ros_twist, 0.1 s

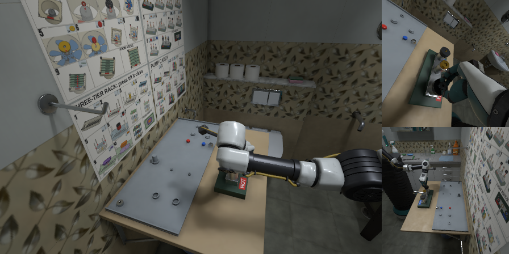R 457 -479 129, 0 0 -100, -49 -87 0, 12, tips 7 33 123, 25 60 125, 6 59 124, -10 43 56, -22 41 51. Base. Camera 560 57 638, 9 -83 -55, -100 -8 -3

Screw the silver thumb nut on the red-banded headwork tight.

twist: {linear: {x: 0.000, y: 0.000, z: 0.000}, angular: {x: 0.00, y: 0.00, z: 0.00}}
gripper: {position: 0.000}
thumb: {thumb_x: -0.060, thumb_y: -0.090, thumb_z: 0.010}
index: {index_x: 0.011, index_y: 0.050, index_z: 0.009}
middle: {middle_x: 0.000, middle_y: 0.040, middle_z: 0.010}
ring: {ring_x: 0.000, ring_y: 0.000, ring_z: 0.000}
little: {little_x: 0.000, little_y: 0.000, little_z: 0.000}
cmd_vel: {linear: {x: 0.000, y: 0.000}, angular: {z: 0.00}}
